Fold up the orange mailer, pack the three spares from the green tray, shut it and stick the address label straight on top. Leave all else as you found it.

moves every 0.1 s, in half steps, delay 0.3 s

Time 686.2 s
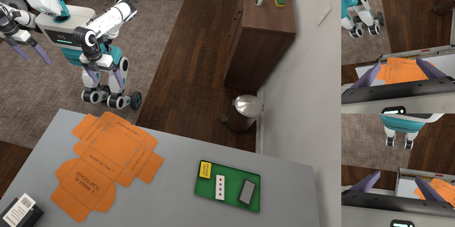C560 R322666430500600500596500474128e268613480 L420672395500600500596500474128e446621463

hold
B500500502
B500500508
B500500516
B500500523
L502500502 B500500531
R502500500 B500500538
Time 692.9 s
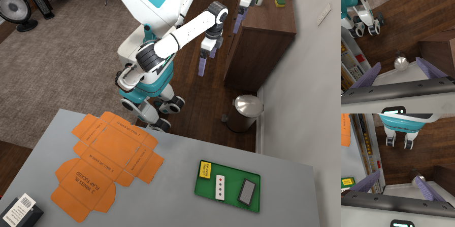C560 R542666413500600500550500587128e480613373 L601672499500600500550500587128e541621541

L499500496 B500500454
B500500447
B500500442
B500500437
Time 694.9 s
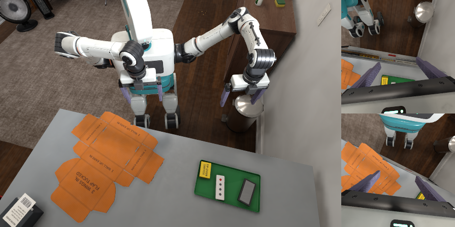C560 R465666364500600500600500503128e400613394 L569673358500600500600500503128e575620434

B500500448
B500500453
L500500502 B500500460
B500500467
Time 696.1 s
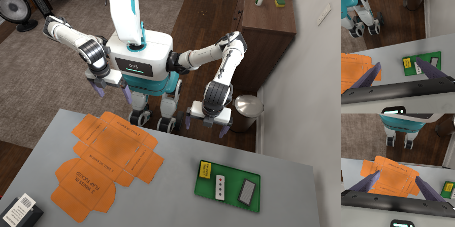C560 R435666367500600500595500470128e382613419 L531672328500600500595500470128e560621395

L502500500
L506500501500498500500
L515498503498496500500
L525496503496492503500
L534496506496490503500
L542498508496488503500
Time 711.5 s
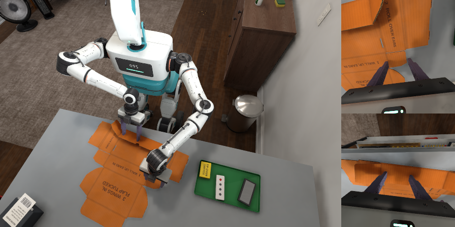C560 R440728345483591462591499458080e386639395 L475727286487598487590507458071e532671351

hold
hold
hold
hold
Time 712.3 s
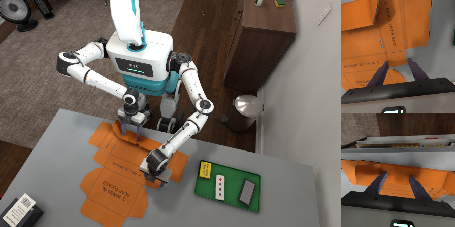C560 R440728345483591462591499458080e386639395 L474727286487598487590507458071e532671351

hold
hold
hold
hold
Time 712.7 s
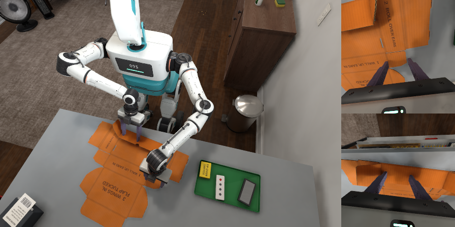C560 R440728345484591463591499458080e386639395 L474727286487598487590507458071e532671351

hold
hold
hold
hold
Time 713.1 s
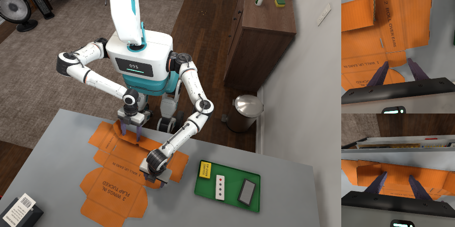C560 R440728345484591463591499458080e386639395 L474727286487598487590507458071e532671351

hold
hold
L499506496
L500522488500498500500
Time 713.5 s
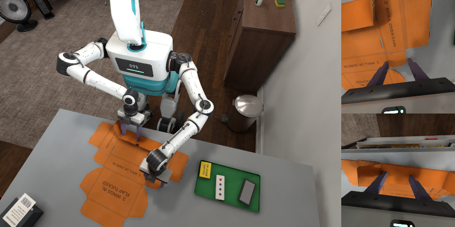C560 R440728344484592463591499458080e386639395 L474727286487598487590507458071e532671351

L496538480500496500500
L484530489
L474510505
L475490509
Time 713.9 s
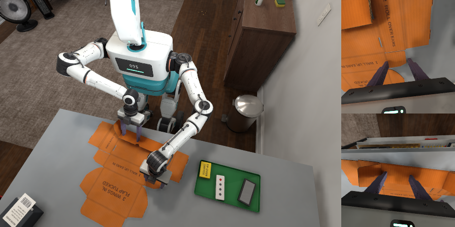C560 R440729344484592463591499458080e386640395 L474730285487598486591507459071e531672351

L481472506
L477460509
L474462511e490476500
L470464514
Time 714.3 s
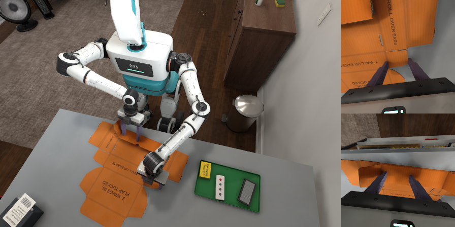C560 R440729345484592464590499457080e386640395 L472730284488598486591505460072e528673351

L472470514503500506500
L496490503506502511500
L530510486509500517500
L541536480509500517500
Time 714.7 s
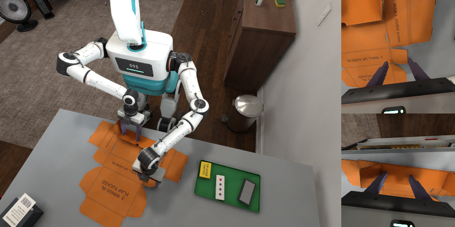C560 R440729345484592464590499457080e386639395 L468721286488598485591505460072e526668350

L528550484507500513495
L506540497503500507500
L489512504500500502488
L479486508497500496500
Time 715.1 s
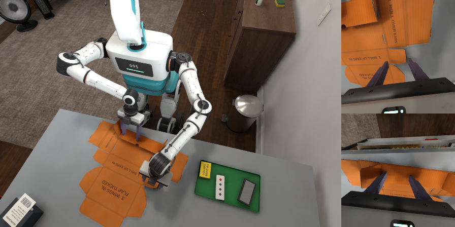C560 R440729345484592464590499457080e386639395 L473725284478597491590517460071e529670351

L473472509494500491492
L464472513488500490500
L458480516486500491500
L474490511491498494500
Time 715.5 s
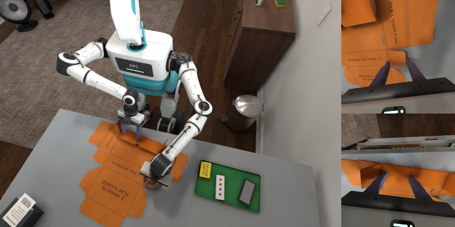C560 R440729345483592464590499457080e386639395 L472726284478597489590516460052e530672351

hold
hold
hold
hold
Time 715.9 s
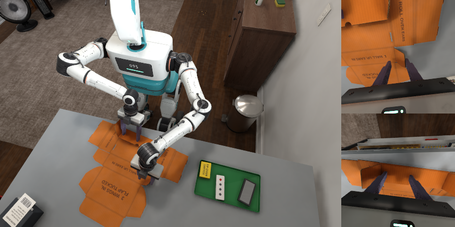C560 R440729345483592464590499457080e386640395 L465722288485597481591507460050e529669351

hold
hold
L500502500
Le500490500
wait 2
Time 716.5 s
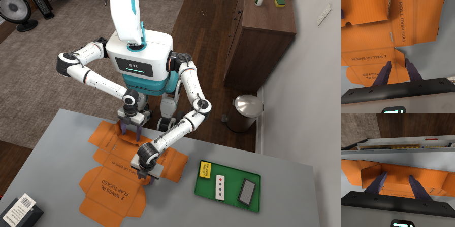C560 R440729345483592464590499457080e386640395 L465722288484597482591507460050e529669351

hold
L483498485489502496497
L467496476480504494500
L472498483487504494500
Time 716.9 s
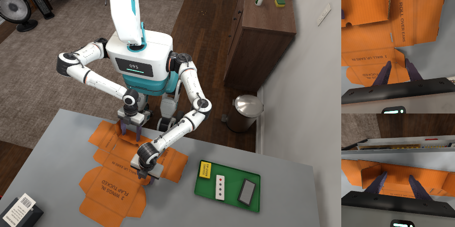C560 R440729345483592464590499457080e386640395 L465722288484597482591507460050e529668351

L490502492495502497497
hold
L500502498500500502497
hold
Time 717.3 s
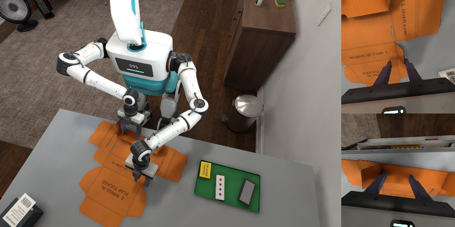C560 R440729345483592464590499457080e386640395 L461721285488596474590500457044e526667351

L502502498500500500497
hold
L500502498500500500497
hold
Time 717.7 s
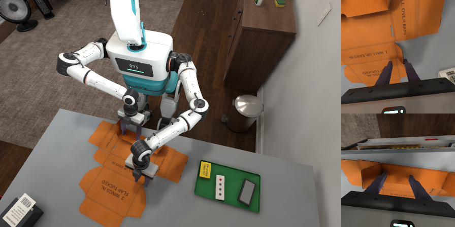C560 R440729345483592464590499457080e386640395 L461721285487595473590500457039e526667351

L500502498500500500497
hold
L500504498502500500497
hold
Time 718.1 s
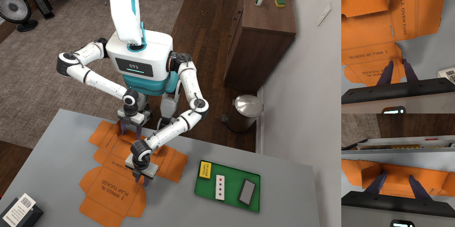C560 R440729345483592464590499457080e386640395 L461721285487595473590500457033e526667351

L500502498500500500497
L500502498
L500502498500500500497
hold
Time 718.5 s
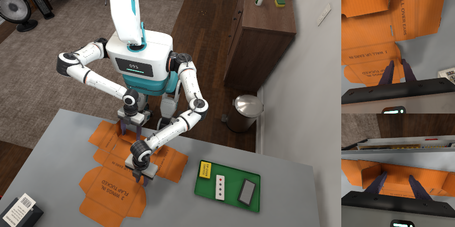C560 R440729345483592464590499457080e386640395 L461721285487596473590500457027e526667351

L500502498500500500497
hold
L500502498500500500497
hold
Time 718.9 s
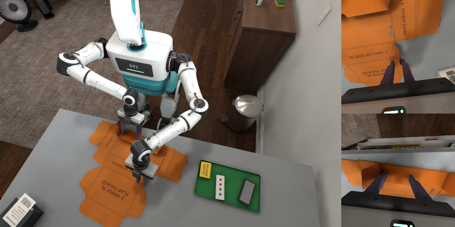C560 R440729345483592464590499457080e386640395 L461721285487595473590500457021e526667351

L500504498500500500497
hold
L500504498502500500497
hold
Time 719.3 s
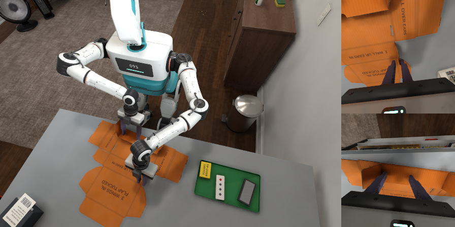C560 R440729345483592464590499457080e386640395 L461721285487595473590500457015e526667351

L500502498500500500497
hold
L500502498500500500497
hold
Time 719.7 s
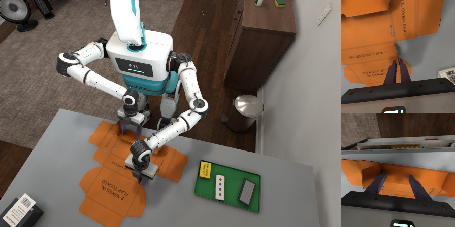C560 R440729345483592464590499457080e386640395 L461721285488596473590500457009e526667350

L500502498500500500497
hold
hold
L502502498500500500507
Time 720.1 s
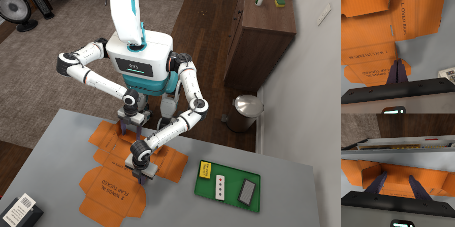C560 R440729345483592464590499457080e386640395 L460721285487595473590500457003e526667351

L502500502
L512492518498500500500
L519482537496500501500
L522480551498502502500
L521488557500502502507
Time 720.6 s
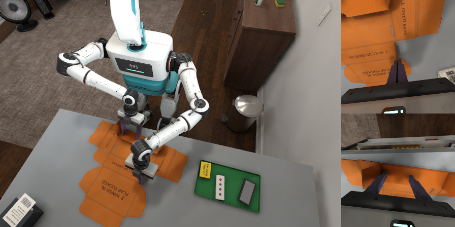C560 R440729345484592464590500457080e386640395 L461721285487595472591500458002e526667351

L522500561502502502500
L522510561500502502500
L522522559500504502500
L521532557502504500500e545508520
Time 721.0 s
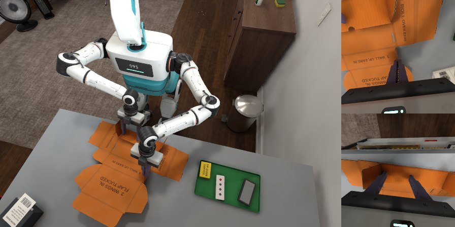C560 R440729345484592464591499459080e385640395 L466716294486593466591499459004e538667354

L520542553502504500500e545510522
L520550549502504500500
L516558542
L513560536504502499500
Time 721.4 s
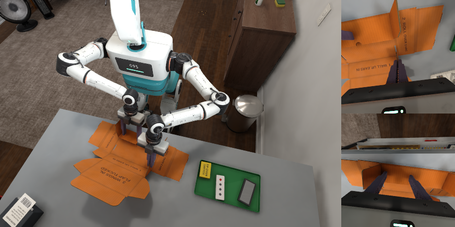C560 R440729345484592464591499459080e385640395 L471718305483591462591500459004e549668358

L509544523
hold
hold
hold
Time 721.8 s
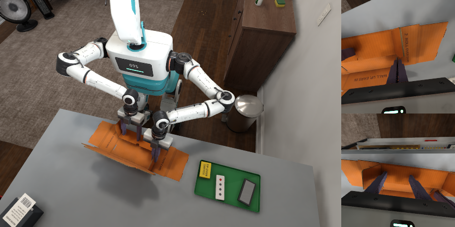C560 R440729345484592464591499459080e385639395 L474727313482590461591500459003e557672362

R497486494498502492495 L498510502504502497490
R493448485495502483471
R475426476487502474500
R457432478484500470460 L498506502500500500500
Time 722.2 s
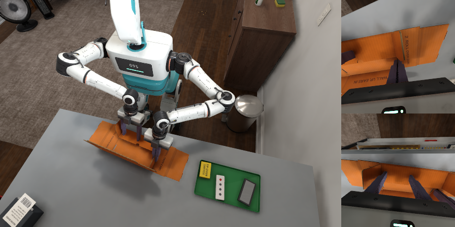C560 R440729346485592464591499459080e385639395 L474728313482591462591500458003e557672363

R437456480482500469460 L500506500494500503500
R423478482482500471460 L502504498489500504500
R415490484482500471463e383532572 L502506498485500505500
R415492484482502471500 L502506500487498505500
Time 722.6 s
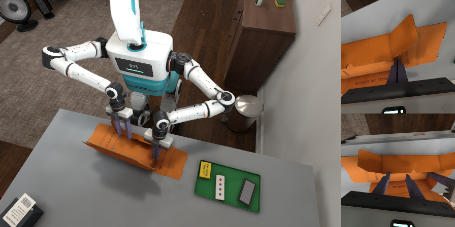C560 R433715341502589455589477459044e370636402 L474729313482591462591500458003e557672363

R415492484482502471500 L500504500493498503500
R416492478482500471500
R423490462482500471500
R430492444485502474500
